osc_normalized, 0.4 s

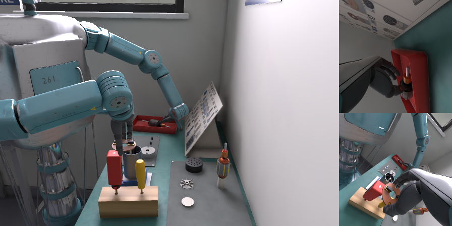R 442 -76 267, -1 1 -100, -39 92 1, 65, tips 15 7 124, 24 87 126, 7 88 125. L 245 551 50, -82 1 -57, -2 -100 1, 26, tips 14 -26 124, 24 -68 126, 6 -67 125. Base. Camera 832 -574 619, -40 83 -38, 90 44 1

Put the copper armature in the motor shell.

[0.000, 0.000, 0.000, 0.000, 0.000, 0.000, -0.05, 0.000, 0.000, 0.000, 0.000, 0.000, 0.000, 0.000, 0.000, 0.000, 0.007, 0.000, 0.043, 0.001, -0.014, 0.000, 0.25, 0.000, 0.000, 0.000, 0.000, 0.000, 0.000, 0.000, 0.000, 0.000, 0.000, 0.000, 0.000]
